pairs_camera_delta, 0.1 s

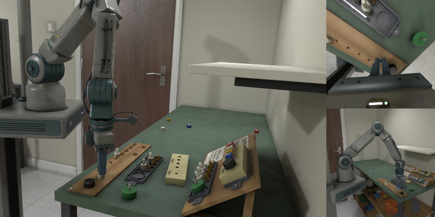R -176 174 736, -5 98 21, 37 21 -90, 8. Base. Camera 1164, 6 -98 -20

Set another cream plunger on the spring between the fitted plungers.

position x=+0 y=-4 z=-1 grip=-7 | base forward=+0 left=+0 turn_left=+0.0
